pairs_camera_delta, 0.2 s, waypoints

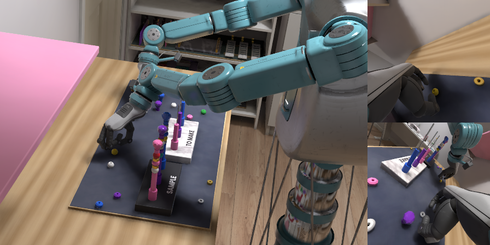R -123 -47 1919, -11 88 45, -20 42 -88, 14, tips 18 26 106, 17 67 107, 7 43 74. L -189 72 1694, -12 88 46, 72 -24 65, 16, tips 17 -25 106, 17 -69 107, 6 -44 74. Base. Camera 939, 10 -87 -49

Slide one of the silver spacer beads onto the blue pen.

R: position x=-2 y=+16 z=+9 rotation rx=+0.0 ry=+0.0 rz=-0.1 grip=+1 thumb thumb_x=+0 thumb_y=-1 thumb_z=+0 index index_x=+0 index_y=+0 index_z=+0 middle middle_x=+0 middle_y=+0 middle_z=+0 | L: position x=+0 y=+0 z=+0 rotation rx=+0.0 ry=+0.1 rz=+0.0 grip=+1 thumb thumb_x=+0 thumb_y=+0 thumb_z=+1 index index_x=+0 index_y=+1 index_z=+1 middle middle_x=+0 middle_y=+0 middle_z=+0 | base forward=+0 left=+0 turn_left=+0.0
